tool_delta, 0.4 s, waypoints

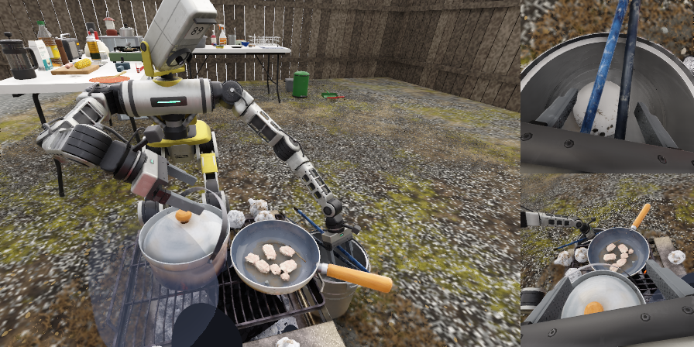R -137 318 457, 75 62 23, 33 -4 -94, 110. L 329 777 687, 23 89 -39, -85 -1 -53, 85. Camera 1031, 1 50 86, 100 -2 0

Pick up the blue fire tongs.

R500500500500499500500 L500500500500500500443
